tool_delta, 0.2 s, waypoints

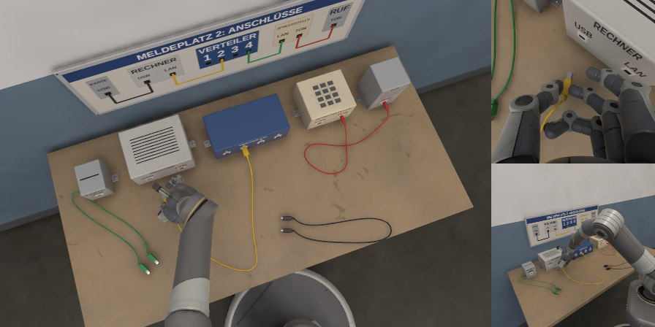R -223 1142 171, -42 87 25, 57 4 82, 6, tips 0 -27 181, 30 29 178, 0 2 171, -30 -25 119. Base. Camera 2025, 1 97 24, 100 -1 0

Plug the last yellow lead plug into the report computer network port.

R498504496482493496494t500512497i500500500m500488494r500500501 B500500500
